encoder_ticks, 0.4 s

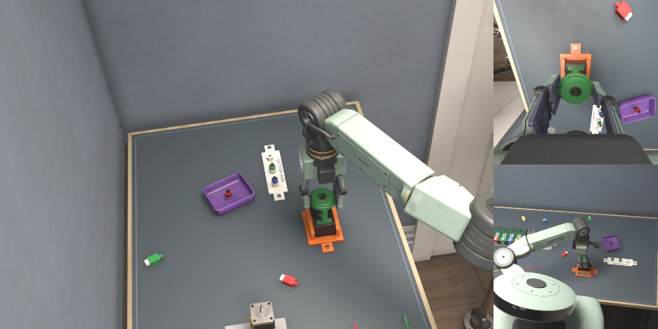R joints -50 109 80 114 69 90 29, 651 -75 100, 0 0 -100, 100 -8 0, 53. Torso joints 587. Base. Camera 894 790 1190, -7 -67 -74, -98 19 -8
1474,3289,2963,3342,2830,3077,2381,53,587,0,0,2048

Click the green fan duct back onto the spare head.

1476,3293,2958,3336,2823,3084,2383,93,588,0,0,2048
